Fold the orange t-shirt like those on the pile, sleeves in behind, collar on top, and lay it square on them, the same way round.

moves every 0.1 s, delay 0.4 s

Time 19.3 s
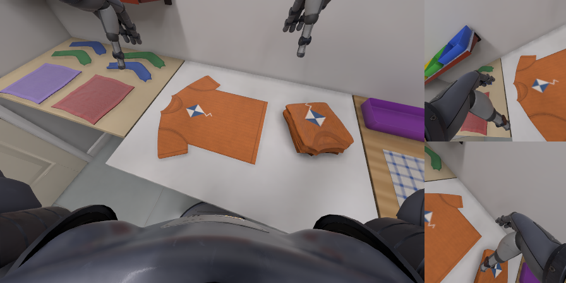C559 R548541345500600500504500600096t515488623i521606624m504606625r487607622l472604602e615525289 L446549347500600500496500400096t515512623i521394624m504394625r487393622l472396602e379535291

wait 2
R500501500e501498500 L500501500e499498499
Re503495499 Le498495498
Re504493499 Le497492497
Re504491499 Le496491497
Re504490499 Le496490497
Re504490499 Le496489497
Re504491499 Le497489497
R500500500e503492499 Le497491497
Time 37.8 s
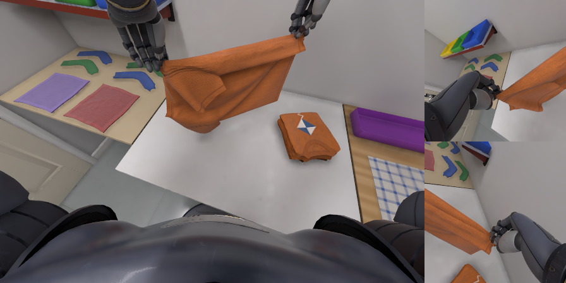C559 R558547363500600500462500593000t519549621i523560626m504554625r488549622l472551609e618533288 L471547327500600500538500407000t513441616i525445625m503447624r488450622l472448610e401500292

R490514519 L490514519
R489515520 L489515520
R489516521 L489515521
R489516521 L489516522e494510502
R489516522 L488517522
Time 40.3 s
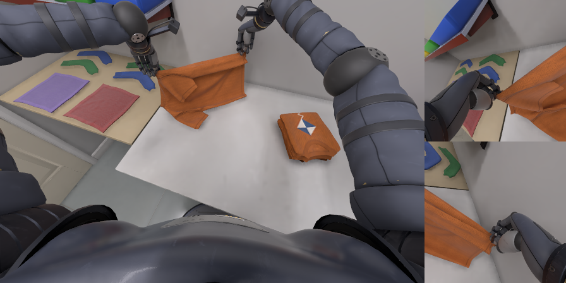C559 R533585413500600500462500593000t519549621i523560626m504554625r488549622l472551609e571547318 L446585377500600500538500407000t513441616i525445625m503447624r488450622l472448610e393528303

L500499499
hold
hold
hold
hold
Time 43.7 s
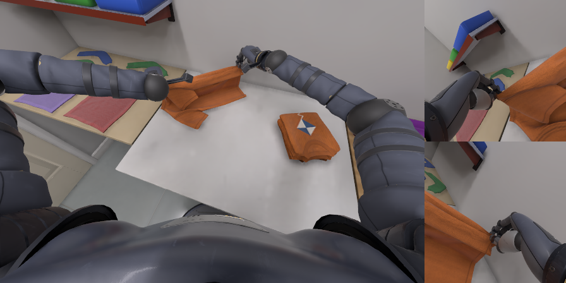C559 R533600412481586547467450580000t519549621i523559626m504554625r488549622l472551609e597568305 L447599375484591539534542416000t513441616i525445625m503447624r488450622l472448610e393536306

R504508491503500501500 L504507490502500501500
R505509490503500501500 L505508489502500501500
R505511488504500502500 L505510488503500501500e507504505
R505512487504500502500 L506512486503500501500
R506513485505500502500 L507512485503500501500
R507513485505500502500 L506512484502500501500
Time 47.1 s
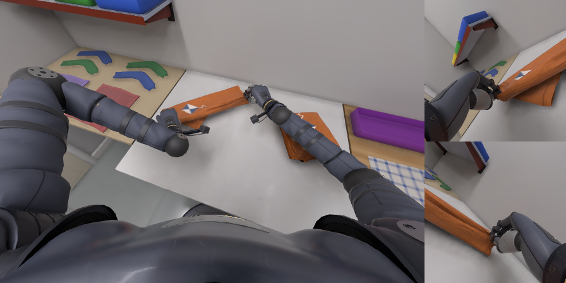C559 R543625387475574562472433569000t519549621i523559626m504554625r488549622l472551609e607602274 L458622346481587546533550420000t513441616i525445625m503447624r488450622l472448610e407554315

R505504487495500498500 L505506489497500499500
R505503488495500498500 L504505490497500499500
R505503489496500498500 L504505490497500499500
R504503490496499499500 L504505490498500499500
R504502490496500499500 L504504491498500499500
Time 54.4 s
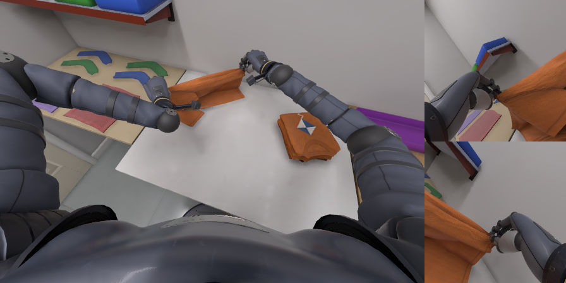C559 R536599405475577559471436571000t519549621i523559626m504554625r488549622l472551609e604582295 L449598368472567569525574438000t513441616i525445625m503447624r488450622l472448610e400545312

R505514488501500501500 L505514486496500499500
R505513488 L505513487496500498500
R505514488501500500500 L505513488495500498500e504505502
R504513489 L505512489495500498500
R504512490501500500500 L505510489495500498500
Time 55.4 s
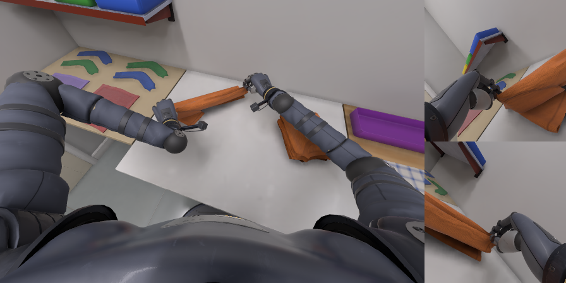C559 R541614392474574562472432568000t519549621i523559626m504554625r488549622l472551609e607597280 L455613354475576561529566430000t513441616i525445625m503447624r488450622l472448610e404556314

L501503497498500499500
hold
hold
hold
hold
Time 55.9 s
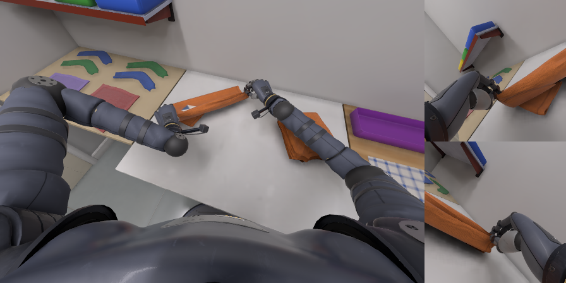C559 R543618388474573563472432567000t519549621i523559626m504554625r488549622l472551609e608600276 L457617350478580555531560426000t513441616i525445625m503447624r488450622l472448610e404558313

hold
R500502498 L501502498499500500500
R501505496 L502504496
R502507495 L502505494498500499500
R503507495499500499500 L502505493497500499500
R503509493 L503506492497500499500
R503509492498500499500 L504507492497500499500e503502502
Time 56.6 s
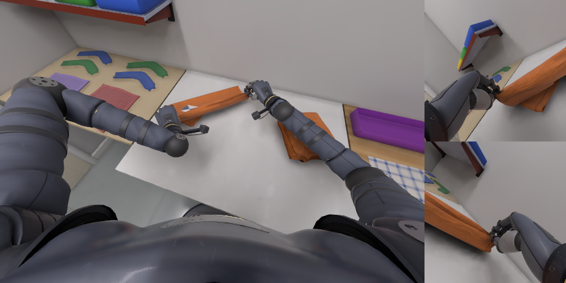C559 R543619387474573563472432568000t519549621i523559626m504554625r488549622l472551609e608600275 L457618349478581554531558425000t513441616i525445625m503447624r488450622l472448610e404559313

R503509491 L504507491496500498500
R504508490497500499500 L504507491495500498500
R505508489496500499500 L503508490495500498500
R505506489496500498500 L504507490495500498500
R504506488495500498500 L504507490495500498500
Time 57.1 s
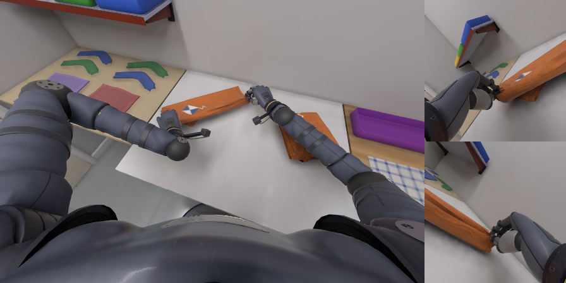C559 R545624384475575561471434569000t519549621i523559626m504554625r488549622l472551609e609602272 L459622345480585549532553422000t513441616i525445625m503447624r488450622l472448610e405561314

R505505488494500498500 L504506490495500498500
R505504489495500498500 L504506490495500498500
R505503489495500498500 L504505491496500498500
R504503489495500498500 L504505491496500498500
R504503490496500498500 L503504491497500499500e503502501
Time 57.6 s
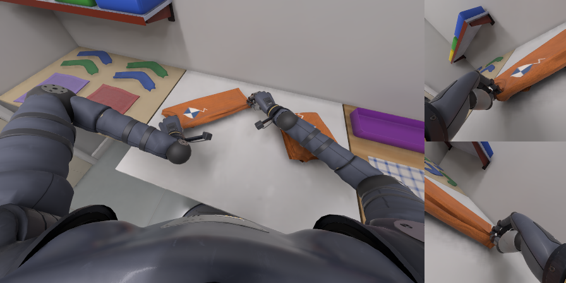C559 R547628378477580555470440574000t519549621i523559626m504554625r488549622l472551609e613599269 L461626340483589541534545417000t513441616i525445625m503447624r488450622l472448610e405564313

R504503492496500498500 L503504492497500499500e504502501
R504502493496500498500 L503503493497500499500e502501501
R502501494 L502502495497500499500
R502501494498500499500 L501501496
L501501497
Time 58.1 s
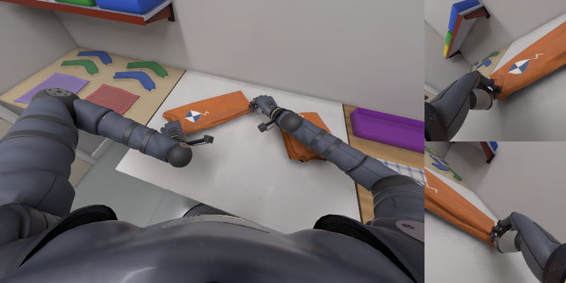C559 R550630372480585548468448579000t519549621i523559626m504554625r488549622l472551609e617595268 L463629335486593535535538414000t513441616i525445625m503447624r488450622l472448610e406566313

hold
hold
hold
hold
Rt501525485
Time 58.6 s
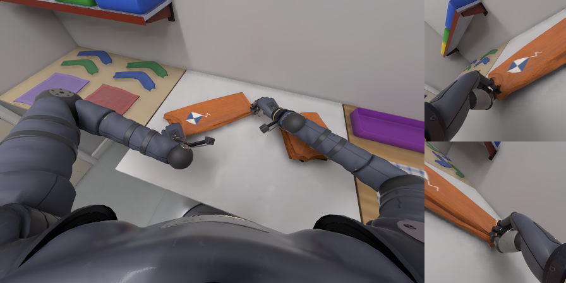C559 R551630369482587545467451581000t519549621i523559626m504554625r488549622l472551609e620592267 L464630332487594532536535413000t513441616i525445625m503447624r488450622l472448610e407566313

Rt500517490i497480492m500493496r500502500l500502500 Lt504494497i495515494m501506498r500498500l500498500
Rt497501500i497490497m500499499r500506500l500505500 Lt503510505i496506498m501500500r500495500l500495500
Rt496489503i498497499m500503500r500508500l499507500 Lt502521508i497499500m501496501r500493500
Rt496487504i498498499m501504501r500507500l500505500 Lt502525509i498498500r500494500l500495500
Rt496487503i499497498m500503500l500505500 Lt503529510i497498500l500496500
Rt497491502i500499499m500502500 Lt504533510i497497500
Rt499497501 Lt504536509i495500499
Rt500498500i500504501m500503500r500503500l500503500 Lt502517502i497498499m500495500r500497500l500496500
R500499499t501500499 L500499499t499499499i500498500m500496500
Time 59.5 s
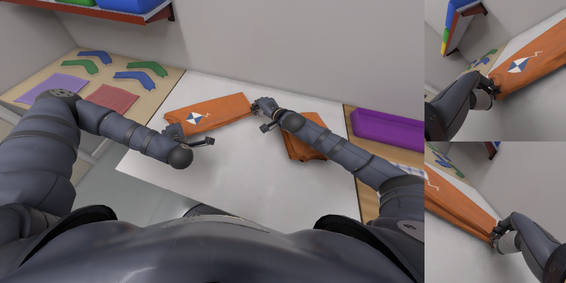C559 R551630369482587545467451581001t516541623i521557626m504556625r488556622l472557609e619592267 L464630332487594532536535413000t513442616i524445625m503445625r488444622l472443609e407567313

R501499498t501499499i500505500m500503500r500504500l500504500 Li501496500m500495500r500495500l500495500
R501499498t501497500i500504500m500504500r500504500l500504500 L501499498t498494499m500496501r500496500l500496500
R501499498499500500500r500504500l500504500 L501499497499500499500t499500499i501495500m500495500r500495500l500495500
R501498497t500495500i500505500m500505500r500505500l500505500e504493501 L501498497i501495500m500496500r500495500l500496500
R501497497 L501497497t500503500m500497500l500497500
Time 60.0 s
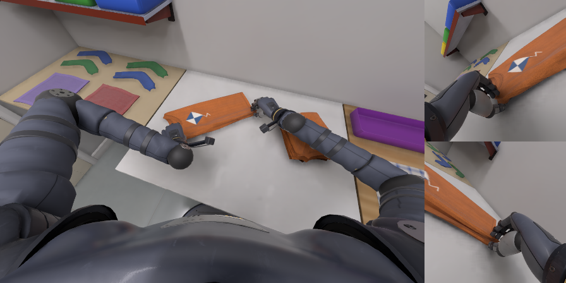C559 R551630369482587545467451581011t514533625i521559625m504560625r488560622l472562609e620592267 L464630332487594532536535413021t517476626i519440625m504440625r488440622l472438609e407567313

R501497497t500494500i500506500m500505500r500505500l500505500 L501497497t500504500i500495500m500496500r500495500l500496500
R501498497499500500500t500497500i500503500m500503500r500503500l500503500 L501498498t500504500m500496500l500496500
R501497497t500494500i500506500m500506500r500506500l500506500 L501497498499500500500t500505500i500495500m500494500r500495500l500494500
R501495497498500499500t500497500i500503500m500503500r500503500l500503500 L501495497i500497500m500496500r500497500l500496500
R501493497498500499500t500493500i500506500m500506500r500506500l501506500 L501493497499500499500t500506500i500495500m500494500r500495500l500494500
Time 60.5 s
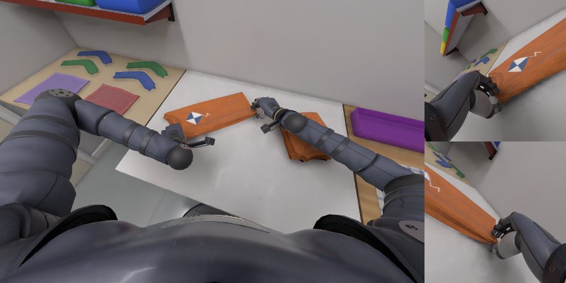C559 R551629368482588544467452581022t515529624i521565625m504566625r488566622l472568609e621590267 L465629331488594531536533413023t515472624i521434625m504434625r488433622l472432609e407567313

R501491497497500499500t500496500i500503500m500503500r500503500l501503500 L501491497498500499500t500504500m500497500l500497500
R501488497496500498500t500493500i500506500m500507500r500506500l500506500 L501488497497500499500t500506500i500494500m500494500r500494500l500494500
R502484497495500497500t500497500i500503500m500503500r500503500l500503500 L502485496496500499500t500503500i500497500m500497500r500497500l500497500
R502481497494500497500t500494500i500505500m500506500r500506500l500505500 L502481496496500498500t500505500i500495500m500495500r500495500l500495500e497486501
R501479498494500498500t500497500m500503500r500503500 L501479497496500498500e497479502
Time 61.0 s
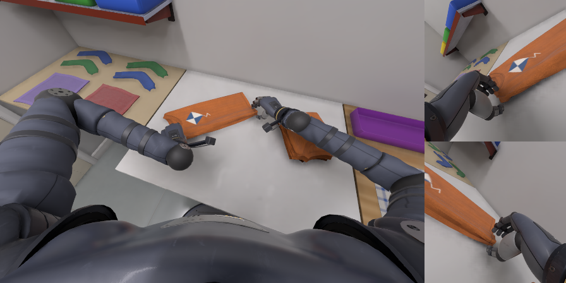C559 R552627366483589542466454582035t515522624i521572625m504572625r488573622l472575609e622587267 L465627329488595530536532412036t515478624i521428625m504427625r488427622l472425610e406566313

R500478498493500498500t500495500i500505500m500505500r500505500l500505500 L501478498495500498500t500505500i500495500m500496500r500495500l500496500e497473502
R500477498493500497500 L501478499495500498500e498470501
R500478499493500497500 L500479500496500498500
R500482500494499497500 L499482500496500499500
R500490500 L499490500e499477500
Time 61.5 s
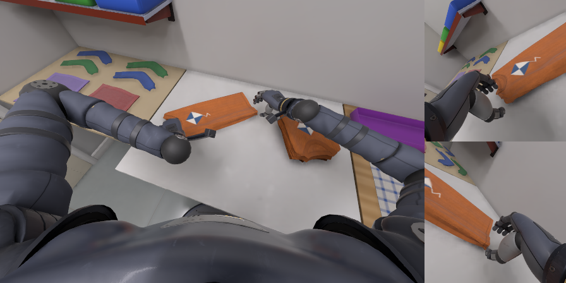C559 R553619364486593534465464586050t515515624i521579625m504580625r487580622l473582610e625579270 L466618327491597523537525411049t515485624i521421625m504421625r488420622l472418610e405560314

R500496501499500500500
L501499500500500500500
hold
hold
R499500500500502500500 L501501503500503500500
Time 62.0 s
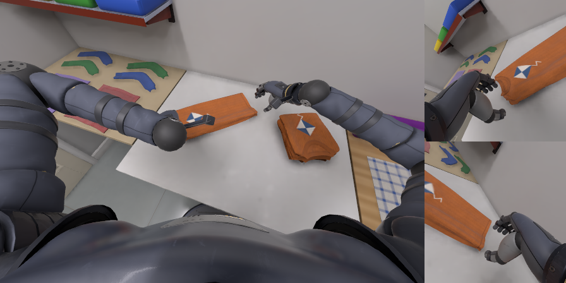C559 R553610364491597524463475589056t515512624i521582625m504582625r487583622l472585609e625573275 L467609327493598516537518409055t515488624i521418625m504418625r488417622l472416610e403548314

R500500500500504500500 L503501507499506500500
R500500500499505501500 L504500510499508500500
R500500500499505501500 L504500511499509499500
R499500500499506501500 L504500512499510499500
R499500500499506501500 L505501513499511499500
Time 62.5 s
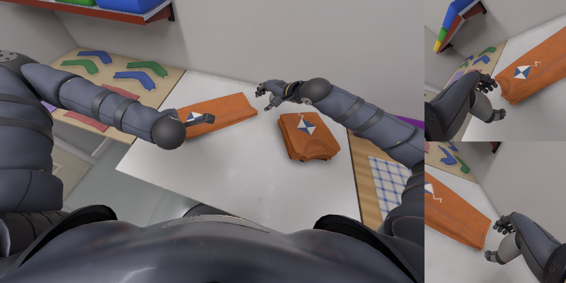C559 R553609364490597523464475590056t515512624i521582625m504582625r487583622l472585609e625573275 L467608327494598516536517408055t515488624i521418625m504418625r488417622l472416610e403545313

R497500499499507501500 L507501515499512499500
R495500498499508501500 L508501516498513499500e489495493
R493501498499508501500 L507501518498515499500e491492492
R491501498499508502500 L507501519498516499500e491495492
R490500498499509502500 L508502519498516499500
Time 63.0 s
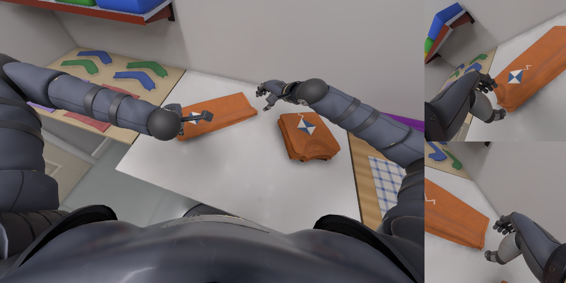C559 R553609364491597523474476593056t515512624i521582625m504582625r487583622l472585609e624575276 L469609334497599515520515403055t515488624i521418625m504418625r488417622l472416610e398544310

R489500498499510501500 L509502520498516499500
R489501497499510501500 L509503521498517499500
R488501497498510502500 L509503522498518499500
R487501497498511502500 L509503522498518499500
R486501496499511502500 L510504522498519498500e504495502
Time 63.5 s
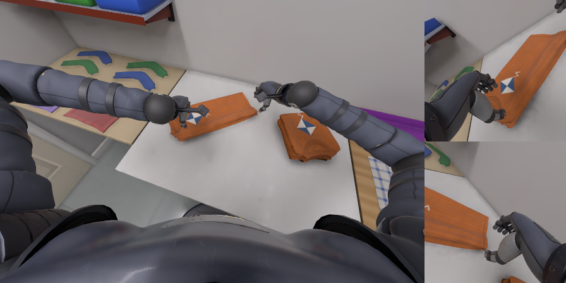C559 R549609363492597522489477597056t515512624i521582625m504582625r487583622l472585609e620578279 L474610343502599511492511401055t515488624i521418625m504418625r488417622l472416610e393542307

R485502496499511502500 L510505522498519498500
R485502496498511502500 L510505522498519499500
R484503496498512501500e480506516 L510505522498519499500
R484503496498512501500 L510506522498519499500
R483502497498512502500 L509506522498518499500
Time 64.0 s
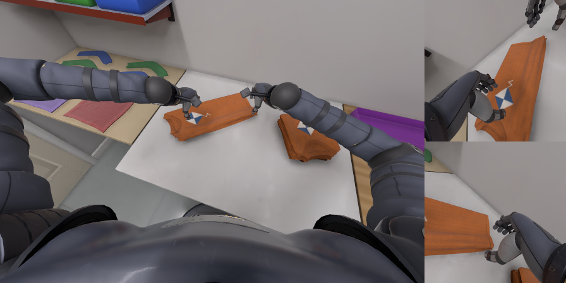C559 R542610361493597521509479597056t515512624i521582625m504582625r487583622l472585609e613583286 L479612355506600505460507409055t515488624i521418625m504418625r488417622l472416610e393540306

R483503496498511502500 L509505522499518499500
R483504496498511502500 L509506521499518499500
R483504496499511502500 L508507519498517499500
R482505496499511502500 L508506517498517499500
R483505496498511502500 L508506516498517499500
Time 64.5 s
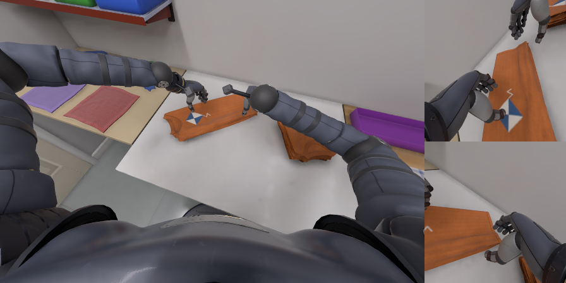C559 R534611359494598520531483594056t515512624i521582625m504582625r487583622l472585609e601588294 L485615366508600498431504427055t515488624i521418625m504418625r488417622l472416610e401538311

R483505495498511502500 L508506515499516499500
R484506496499511501500 L507505514499514500500
R484506496499510501500 L506505513499513500500
R484506496498510502500e479501508 L505504511499512499500
R485506496498509502500e487486514 L505504510499511499500
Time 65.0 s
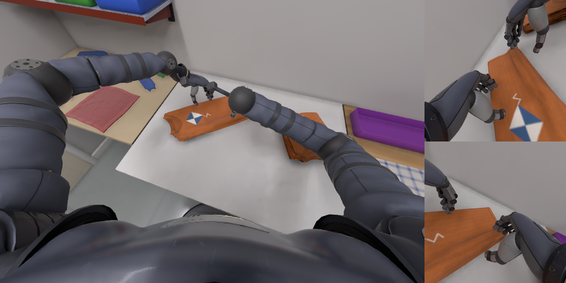C559 R525614357494598518550488585056t515512624i521582625m504582625r487583622l472585609e588593299 L489618376508599491412503452055t515488624i521418625m504418625r488417622l472416610e409552316

R486505497499508502500e493472519 L504503509499509500500
R487505497499508502500e493469519 L503502505499508500500
R488505497499508501500e490474516 L501500501500507500500
R489504497498508501500e488481512 L500500499500504500500
R489504497498507501500e488486509
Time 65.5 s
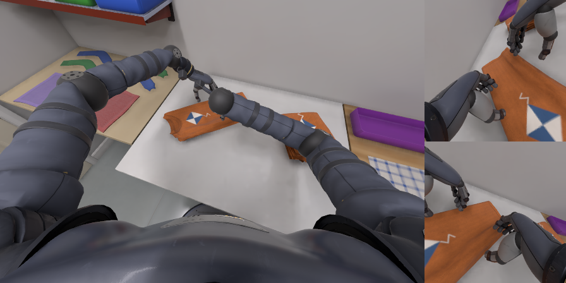C559 R516617355494598516566492575056t515512624i521582625m504582625r487583622l472585609e576593304 L492621383507599487403504474055t515488624i521418625m504418625r488417622l472416610e423560321

R490504497499506501500e488489507
R492504497499505501500e490492505 L500499500
R493503498499505501500e491494504
R494502499500504501500e492495503
R496501499e496496502 L500500500
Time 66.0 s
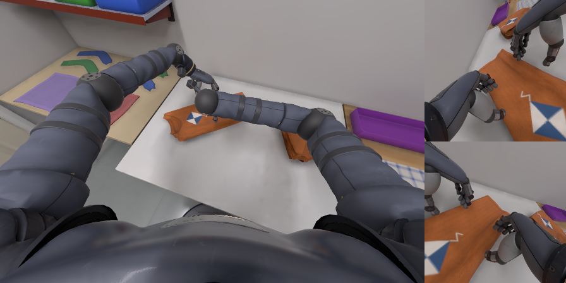C559 R510620353494599515577495564056t515512624i521582625m504582625r487583622l472585609e571580312 L493621384506599485401504484055t515488624i521418625m504418625r488417622l472416610e430562322

Re499500500
hold
hold
R500501500e501497501 L500501500
R500502500e500494502 L500503500
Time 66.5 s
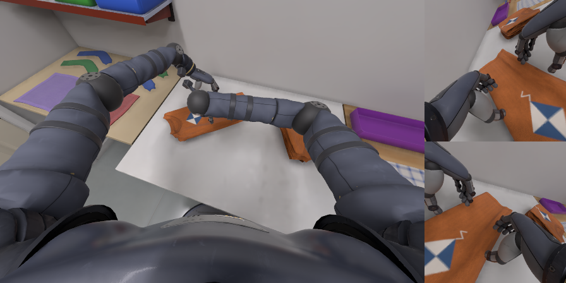C559 R506621352494599515581496558056t515512624i521582625m504582625r487583622l472585609e567577314 L493621384506599485401504484055t515488624i521418625m504418625r488417622l472416610e430562322

R500504500e500494502 L500505500
R500507500e500495502 L500506500
R500508501e499495502 L500508500
R500509501e499497501 L500509501
R499510500e499497501 L500510501
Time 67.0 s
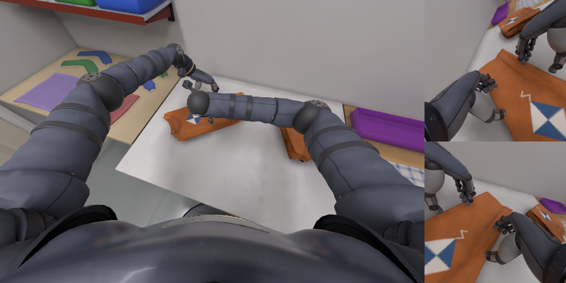C559 R506622352494599515581496558056t515512624i521582625m504582625r487583622l472585609e567576314 L493622384506599485401504484055t515488624i521418625m504418625r488417622l472416610e430562322

R500511500e498498501 L500511500
R500511501e499501500 L499511500
R500510501e499503499 L500510500
R500509500 L500509500
R500507500 L500507500
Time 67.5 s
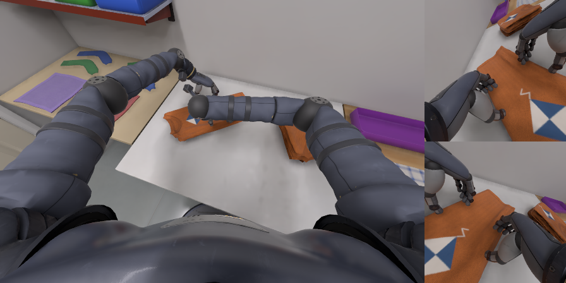C559 R506626353494599515581496558056t515512624i521582625m504582625r487583622l472585609e566574315 L493626384506599485401504484055t515488624i521418625m504418625r488417622l472416610e432565322

R500506500 L500505500
R500504500 L500503500
hold
Lm501499500
hold
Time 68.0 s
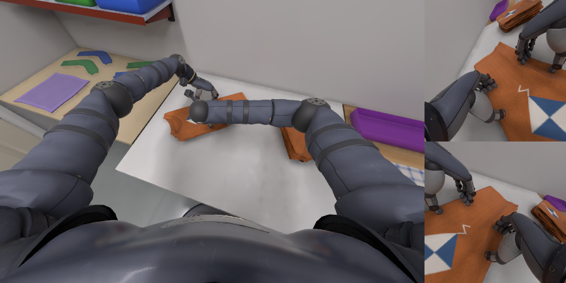C559 R506632353494599515581496558056t515512624i521582625m504582625r487583622l472585609e566575314 L493631384506599485401504484055t515488624i521418625m504418625r488417622l472416610e434568321

hold
Rt501506500i500498500m500499500r500494500l500494500 Lt501495500i500502500m500501500r500506500l500506500
Rt501517498i500492499m500496499 Lt501482498i499509499m500505499
Rt502528495i500486499m500493499 Lt502471495i499515499m500508499
Rt502528494i500485498m500491499r500497500l500497500 Lt502469493i499516498m500510499r500504500l500503500
Rt502522494i500486498m500490499r500495500l500495500 Lt502478494i500514498m500510499r500507500l500506500
Rt500508498m500491499r500492500l500492500 Lt501493499i500507499m500509500r500509500l500509500
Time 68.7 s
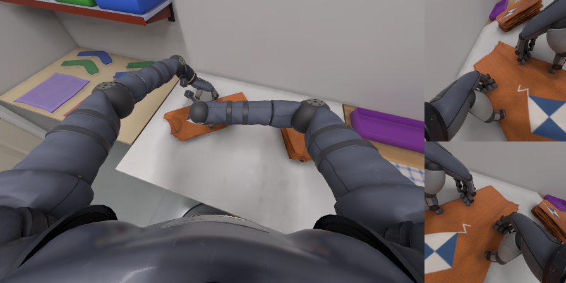C559 R506632353494599515581496558055t515512624i521582625m504583625r488582622l472584610e566576314 L493632385506599485401504484055t515488624i521418625m504418625r488418622l472417610e434568321

Rt499498502i500497500m500493500r500491500l500492500 Lt500502501i500503500m500505500
Rt499493503i500500501r500493500l500493500 Lt499510504i500498501m500500501r500502500l500501500
Rt499492503i500501501m500498501r500495500l500495500 Lt498518505i500493502m500496501r500497500l501496500
Rt499493502r500496500l500496500 Lt498519504i501491501m500495501r500496500
Rt499494502i500502501 Lt499515502r500496500
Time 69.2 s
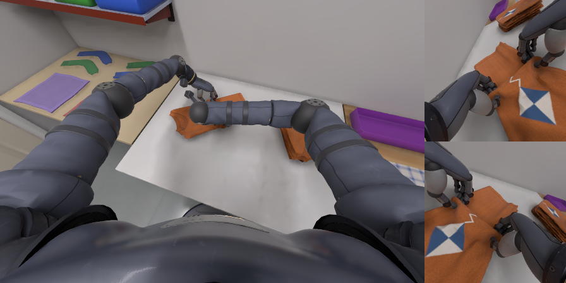C559 R506632353494599515581496558009t517544619i521564623m504572624r488573622l472574610e566576314 L493632385506599485401504484008t517456619i520436623m504431624r488428622l472427610e434568321

Rt499495502l500498500 Lt499510501m499496501
Lt500507501r500499500
Rt500497501r500498500
Ri500501500r500499500 Lt500498500i500499500m500499500r500505500l500504500
Rt500496501i500502501m500500501r500502500l500503500 Lt501486497i499504499m500503499
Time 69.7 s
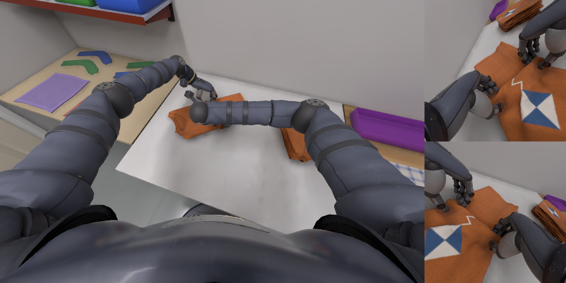C559 R506632353494599515581496558017t516534622i521565624m504568624r488564622l472566610e566576314 L493632385506599485401504484032t515475624i521428625m504429625r488428622l473426610e434568321

Rt500494501i500503501m500501501r500506500l500506500 Lt502475493i499510498m501506498
Rt500493501r500506500l500506500 Lt503470490i499514497m501508498
Rt499493501i500502500m500502501r500505500 Lt502480493m500507499r500502500l500502500
Rt499494500 Lt500494499i500505500r500504500l500503500
Rt499495500 Lt499502502i500502500r500504500l500504500
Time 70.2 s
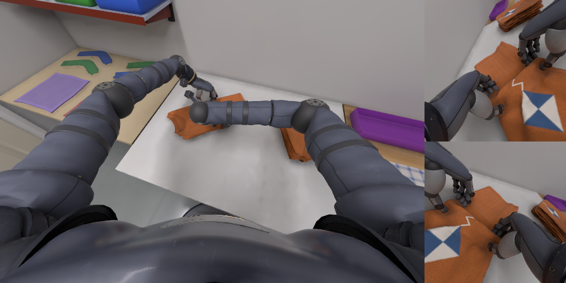C559 R506632353494599515581496558022t515531624i521567625m504568625r488564622l472566610e566576314 L493632385506599485401504484030t515473624i521429624m504428625r488431622l473429610e434568321

Lt499505503i500501501m500502501r500504500l500504500
Rt500504499i500497499m500499500r500493500l500494500 Lt499505502
Rt501513497i500493498m500498499 Lt499508503i500499501m500499501r500500499l500500499
Rt502522494i500489497m500495498 Lt499511503i501497501r500498500l500497500
Rt502524492i499488497m500494498 Lt499511503m500498501r500497500
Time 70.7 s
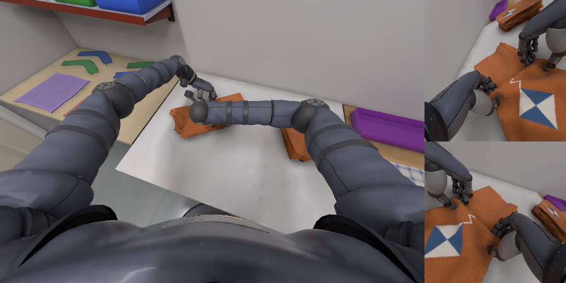C559 R506632353494599515581496558030t515524624i521569626m504569625r488570622l472571610e566576314 L493632385506599485401504484006t517457620i520437624m504435624r488435622l473433610e434568321

Rt503526489i499486496m500492498 Lt500503501i500499500m500500501r500504500l500504500
Rt502520491i499488496m500493499r500499500l501498500 Lt500495499i500503499m500501500
Rt502517493r500498500l501497500 Lt501488497i500506499m500503499
Rt502513495i500488496r500497500l500496500 Lt501487497i500506499
Rt502515493i500486495m501493498r500496500l500496500 Lt502482493i499509497m500505498l500501500
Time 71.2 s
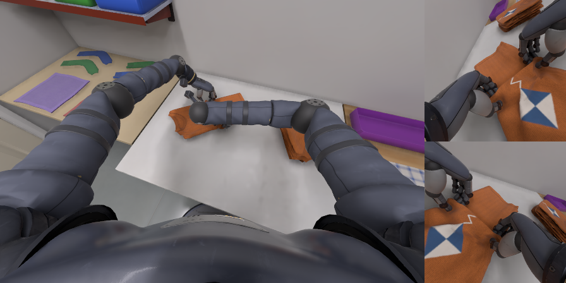C559 R506632353494599515581496558005t516542619i521560623m504564623r488563622l472565610e566576314 L493632385506599485401504484019t515469624i521434625m504435625r488434621l473432610e434568321

Rt502514494i500486496 Lt503477489i499513495m500508497r500502500l500502500
Rt503521489i499482493m500491497r500497500 Lt503474486i499516494m500509497
Rt503523488i499481493l500499500 Lt504474486
Rt503524487i499480492m500491497l500498500 Li500517494m501508497r500501500l500501500
Rr500499500 Lt504474485i500518493m501509496r500502500l500502500
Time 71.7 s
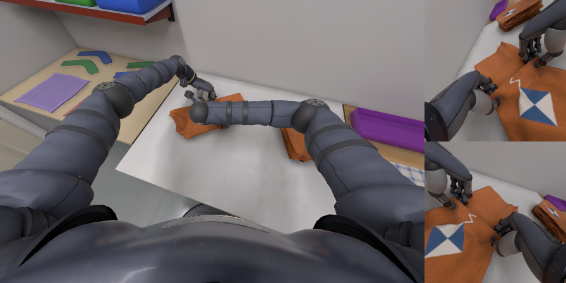C559 R506632353494599515581496558002t516544620i521561624m504562624r488559622l472561610e566576314 L493632385506599485401504484004t516458621i521440624m504438624r488439621l473438609e434568321

Rt504524487i501479492m501491497r500498500 Lt504474485i499519493m501510497
Rt504525487 Lt503473485
Rt504525486m501490496l500499500 Lr500501500l500501500
Ri498478491r500498500 Lt504472485i500520492m500510496r500502500l500501500
Rt502526486m500489496l500498500 Ll500502500
Lt504472484
Li500521492m501511496r500502500
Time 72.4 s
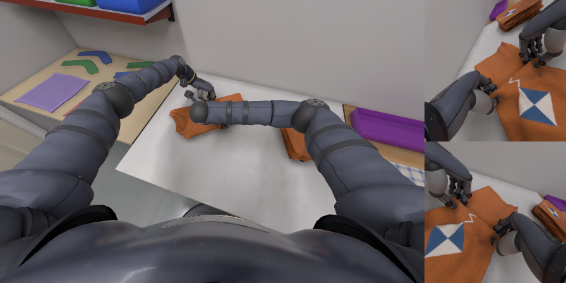C559 R506632353494599515581496558001t517545621i522561625m504561625r488556622l472558610e566576314 L493632385506599485401504484002t516456621i520439625m504440625r488443621l472441609e434568321

Ri498477491r500499499 Lt504472484
Rt503527485m501489496
Rr500499500 Lt503471483l500501500
Ri501476490r500499500l500499500 Li496520491m500511495
Rm501489495
Rr500499500
Rt501528484m501488495r500499500l500499500 Li497521491
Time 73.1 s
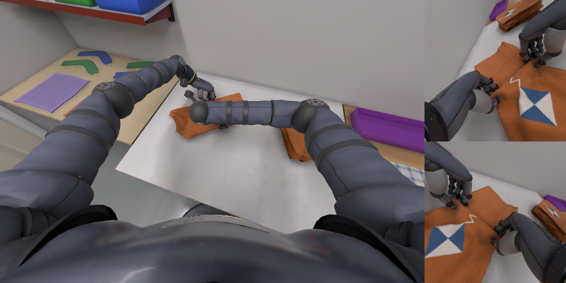C559 R506632353494599516581496558001t516545621i518561626m503560625r488554621l472556610e566576314 L493632385506599485401504484001t517456622i524440625m504441625r488445622l472443609e434568321

Ri492478491r500499500 Lr500501500
hold
Rt502526485
Rr500499500l500499500
Ri493477490m500491496 Lt503470483
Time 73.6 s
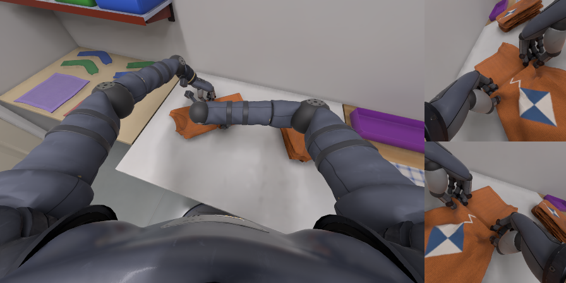C559 R506632353494599515581496558000t518547621i527559626m504556624r488552622l472554610e566576314 L493632385506599485401504484001t517456622i523440625m503441625r488445622l472444609e434568321

R500499500t502527484 L500500501
R500496500 L499496501
R501492499i500474489 L499492501r500501500
R501489499 L500489501
R500487499 L501487500
R500486500 L501486500
R500485500e501489503 L501484500e496489502
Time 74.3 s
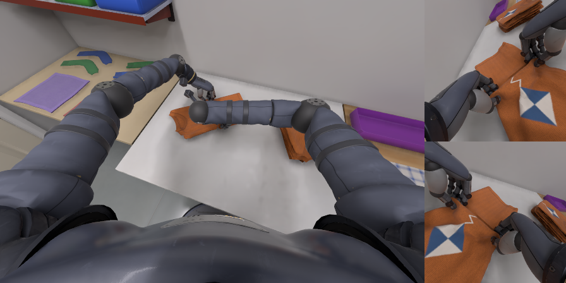C559 R506631353494599515581496558000t515547621i518562627m503555624r488551621l472553610e566576314 L493631385506599485401504484001t517456622i523440625m503441625r487445622l472444609e434568321

R500484500e501481505 L501483500e496488502
R501482500e500477506 L500482500e496489501
R501481500e501475505 L500481500e496490501
R501480500499500500500e500473505 L501480500e497489501
R501479500e500472504 L501479500
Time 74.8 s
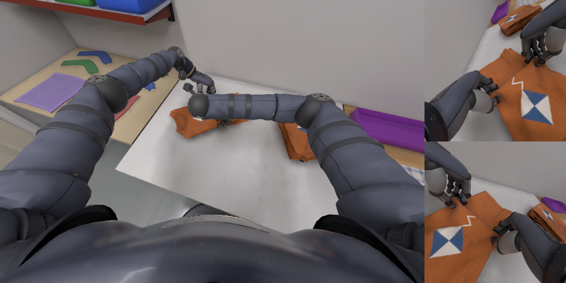C559 R506624353494599515581496558000t516547621i520561627m503555624r488551621l472553610e567572315 L493624385506599485401504484001t517456622i523440625m503441625r487446622l472444609e432564322

R501478500e499472503 L501479500
R501478500e499471502 L501478500
R501477500e500471501 L502477500e499495500
R502477501e501471500 L502476501e501488502
R503477501e500474499 L502478501
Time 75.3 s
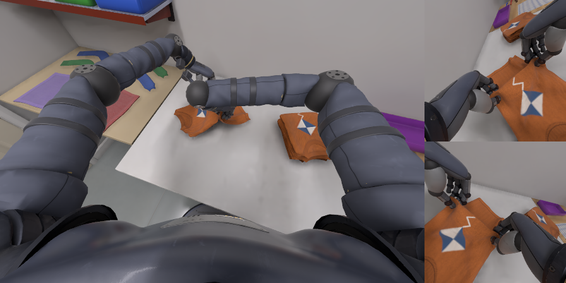C559 R507613353494599515581496558000t516547621i520561627m503555624r488551621l472553610e567558318 L493613385506599485401504484001t517456622i523440625m503441625r487446622l472444609e430557322

R503477501e501477498 L502477501
R503476501e501476497 L503477500
R503477500e502476496 L503477501
R503477501e502480496 L503476501
R503478501e502483496 L503477501
